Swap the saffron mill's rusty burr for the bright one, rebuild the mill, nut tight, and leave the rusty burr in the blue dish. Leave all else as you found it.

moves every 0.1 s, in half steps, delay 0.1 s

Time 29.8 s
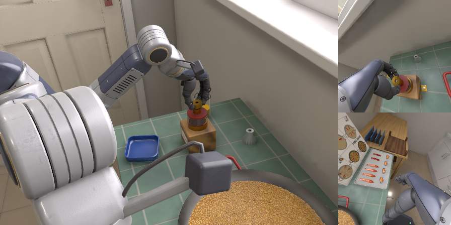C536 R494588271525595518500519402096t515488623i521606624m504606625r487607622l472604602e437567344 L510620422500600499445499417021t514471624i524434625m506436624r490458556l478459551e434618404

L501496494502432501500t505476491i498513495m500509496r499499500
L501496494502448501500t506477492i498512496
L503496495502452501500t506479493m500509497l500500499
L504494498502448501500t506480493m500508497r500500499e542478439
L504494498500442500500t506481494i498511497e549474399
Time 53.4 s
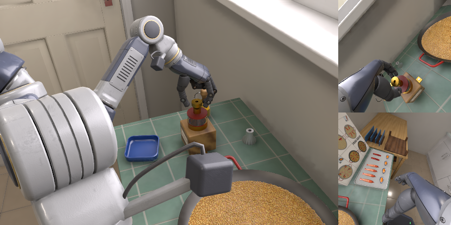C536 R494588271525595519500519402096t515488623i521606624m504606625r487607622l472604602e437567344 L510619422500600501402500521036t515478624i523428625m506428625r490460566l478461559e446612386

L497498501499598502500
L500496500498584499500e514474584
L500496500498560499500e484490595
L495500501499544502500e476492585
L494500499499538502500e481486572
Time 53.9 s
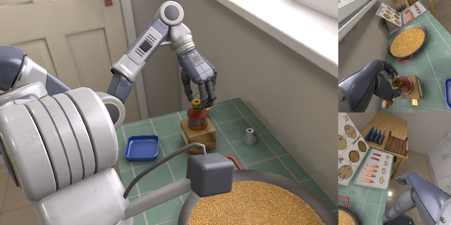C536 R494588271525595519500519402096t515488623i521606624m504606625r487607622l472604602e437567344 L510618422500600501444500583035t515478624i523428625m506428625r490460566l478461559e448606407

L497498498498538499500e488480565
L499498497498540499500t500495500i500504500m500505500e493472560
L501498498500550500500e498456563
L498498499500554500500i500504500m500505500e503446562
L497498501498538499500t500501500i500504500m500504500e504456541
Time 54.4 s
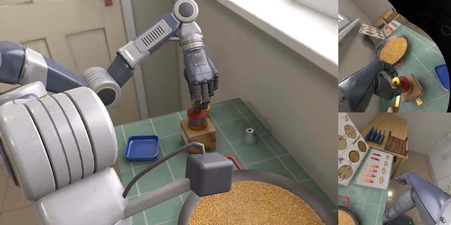C536 R494588271525595519500519402096t515488623i521606624m504606625r487607622l472604602e437567344 L510618422500600501483499599028t515475624i523432625m506432625r490460566l478461559e446597425

Lt501494499i500502500m500503499r500500499
L497498498500482500500t503473491i499512496m500512495r500500498l501500498e481504517
L497498498500452500500t506456478i497521492m499521490r500500497
L495498497500426500500t507453473i497523490m499524487r500500497l501500497
L496498495500408500500t506457478i497521492m498523489r500500497
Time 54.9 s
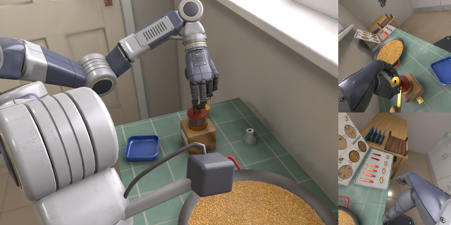C536 R494588271525595519500519402096t515488623i521606624m504606625r487607622l472604602e437567344 L510619423500600500471500596020t515470623i523436624m506435625r490460564l479461557e439601427

L499496495500400500500t503465484i498518494m502519491r500500497l501499498
L499496495500398500500t500472488i497514495m507512495r500500497l500499498e454558468
L499498495500398500500t499476491i497512496m506511496r500500497l500500498
L498498492500398500500t499482494i497509497m503510496r500499497l500500498
L498498492502398501500t500488496i498506498m502508497r500499497l500499498
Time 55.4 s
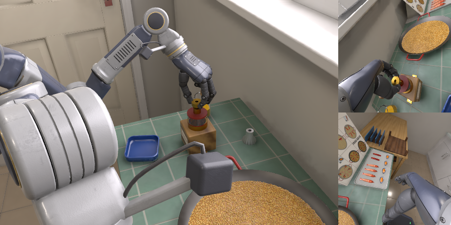C536 R494588271525595518500519402096t515488623i521606624m504606625r487607622l472604602e437567344 L509618422500600499405500532019t514469624i525436625m505435625r490460559l479460554e427616418

L497498494502398501500t502492498i498504499m502506498l500499498
L499498495502398501500t503495499i498503500m501505499r500499498
L499498495502400501500t503493498i498505499m501506498l500499499
L499498495501400503500t503488497i498508498m500510497r500498499
L499498495501402503500
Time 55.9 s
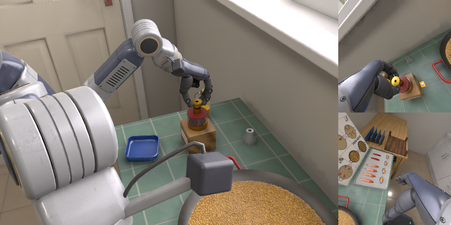C536 R494588271525595518500519402096t515488623i521606624m504606625r487607622l472604602e437567344 L510618422501600499419500441022t514470624i525434626m506434625r490459556l478459551e431618408

L500498493502418501500t502485496i497510497m500510496
L500498493502442501500t502486496
L499498495501470503500t502487496i498509497m501508497
L497498494501490503500
hold
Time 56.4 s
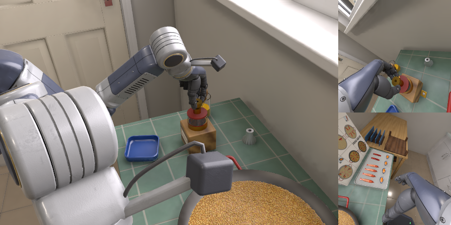C536 R494588271525595518500519402096t515488623i521606624m504606625r487607622l472604602e437567344 L510618422501600500462500407021t515470624i524434625m506434625r490457556l478458551e438615405

Lt502486496m500510496
L499498495i497510497
L499494495
L499492495
hold
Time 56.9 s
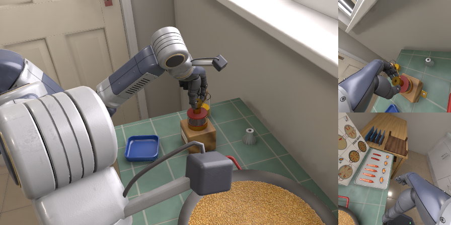C536 R494588271525595519500519402096t515488623i521606624m504606625r487607622l472604602e437567344 L510618422501600500462500407021t515470624i524434625m505435625r490457556l478458551e438615405

hold
L496494495
L497482494
L496470491
L486476469501506503500
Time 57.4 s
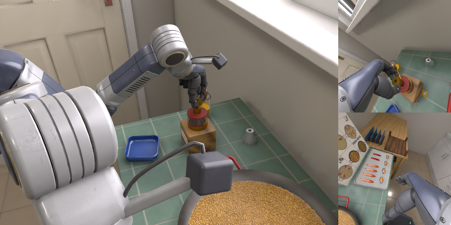C536 R494588271525595519500519402096t515488623i521606624m504606625r487607622l472604602e437567344 L510615421501600500462500407021t515470624i524434625m505435625r490457556l478458551e440614405

L476494446502512501500m501508497
L469526431500516500500
L465552424499516502500
L465564424499516502500
L465564424500516500500
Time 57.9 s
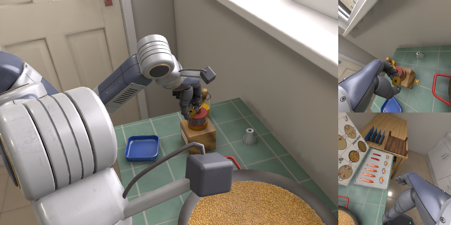C536 R494588271525595519500519402096t515488623i521606624m504606625r487607622l472604602e437567344 L503621405500600500451500413021t515471624i524435625m506435625r490457556l478458551e431621399

L466564423500516500500
L467566425500516500500
L472576437500514500500
L477582452500512500500
L485574470500508500500
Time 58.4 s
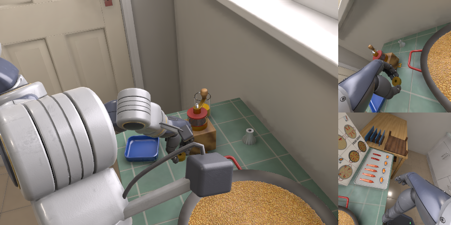C536 R494588270525595519500519402096t515488623i521606624m504606625r487607622l472604602e437567344 L495641387500600500440500420021t516471624i524435625m506435625r490457556l478458551e414628392

L493560484500506500500
L497542494
L498524499t500489497i498507498m501506498
L497510501t500496499i499502499m500502499
Lt500501500i500499500m500499500
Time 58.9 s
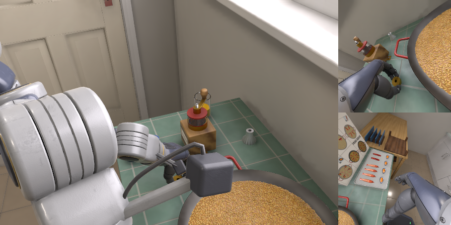C536 R494588271525595519500519402096t515488623i521606624m504606625r487607622l472604602e437567344 L494654384500600500437500423021t515471624i524435625m506435625r490457556l478458551e408630391

Lt500502500i500498500m500498500
Lt500503500i500497500m500497500
Lt500504500i500496500m500496500
Lt500506500i500494500m500493500r500500503l501502502
Lt500505500i500496500m500495500r500501504l501503503
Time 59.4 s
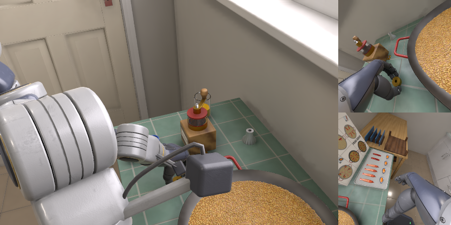C536 R494588271525595519500519402096t515488623i521606624m504606625r487607622l472604602e437567344 L493654384500600500437500423031t515476624i524430625m506430625r490457556l478458551e408630391

Lm501497500r500502507l500502506
hold
Lt500501500r499500503l500500503
Lr500500502l501500502
Lr500500502
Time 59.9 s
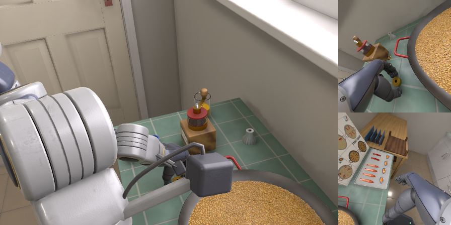C536 R494588271525595519500519402096t515488623i521606624m504606625r487607622l472604602e437567344 L493654384500600500437500423039t515480624i524427625m507426625r490459565l479461559e408630391

Ll500500502
Ll500500501
hold
hold
L500498500
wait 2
L497500501
hold
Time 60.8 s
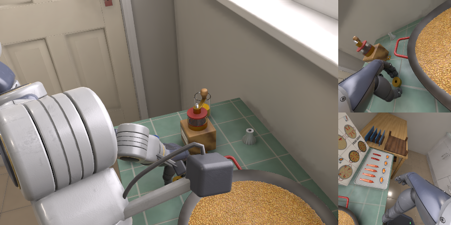C536 R494588271525595519500519402096t515488623i521606624m504606625r487607622l472604602e437567344 L494654384500600500437500423039t515480624i524427625m507426625r490459565l479461559e408630391

hold
L498482499t500502500i500498500m500498500
L498462499t500498500i500502500m500502500
L500434500500498500500t500495500
L501412503500494500500t500497500e556484514
